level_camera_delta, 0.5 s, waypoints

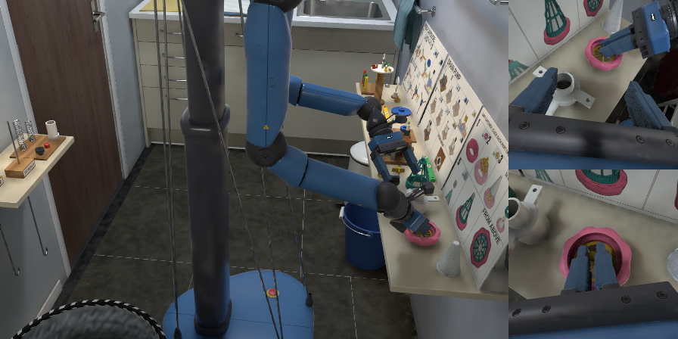R 474 850 1070, 64 68 36, 47 2 -88, 12. L 439 771 1216, 35 56 -75, -91 0 -42, 94. Base. Camera 1689, 1 53 85, 100 -2 0

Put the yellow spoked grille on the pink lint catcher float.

R501507500500500500489 L500500500 B500500500
